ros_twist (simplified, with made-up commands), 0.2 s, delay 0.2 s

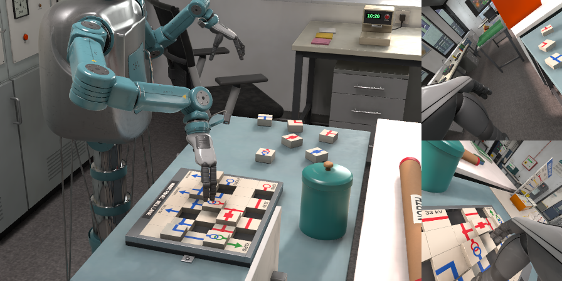R 404 -469 80, 0 -1 -100, 27 -96 1, 83, tips 15 -2 125, 21 95 125, 4 95 125. L 361 421 182, 0 0 -100, -97 -26 0, 96, tips 15 12 123, 21 -106 124, 4 -106 125. Base. Camera 579 -1830 789, -11 91 -39, 99 12 1

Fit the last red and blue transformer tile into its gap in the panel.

right_twist: {linear: {x: 0.084, y: 0.226, z: -0.003}, angular: {x: -0.02, y: 0.00, z: 0.66}}
right_gripper: {position: 0.083}
right_thumb: {thumb_x: 0.000, thumb_y: 0.000, thumb_z: 0.000}
right_index: {index_x: 0.000, index_y: 0.000, index_z: 0.000}
right_middle: {middle_x: 0.000, middle_y: 0.000, middle_z: 0.000}
left_twist: {linear: {x: 0.000, y: 0.000, z: 0.000}, angular: {x: 0.00, y: 0.00, z: 0.00}}
left_gripper: {position: 0.096}
left_thumb: {thumb_x: 0.000, thumb_y: 0.000, thumb_z: 0.000}
left_index: {index_x: 0.000, index_y: 0.000, index_z: 0.000}
left_middle: {middle_x: 0.000, middle_y: 0.000, middle_z: 0.000}
cmd_vel: {linear: {x: 0.000, y: 0.000}, angular: {z: 0.00}}
